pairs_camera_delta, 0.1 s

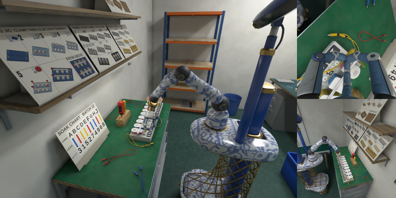R -16 236 1204, -23 97 -4, -97 -23 -11, 1, tips 0 -10 133, 7 4 129, -7 6 133. Base. Camera 837, 0 -90 -43

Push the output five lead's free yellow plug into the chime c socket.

position x=+1 y=-21 z=-2 rotation rx=+2.0 ry=-0.5 rz=-0.2 grip=-1 thumb thumb_x=+0 thumb_y=+6 thumb_z=-4 index index_x=-2 index_y=-1 index_z=-1 middle middle_x=+7 middle_y=-5 middle_z=-6
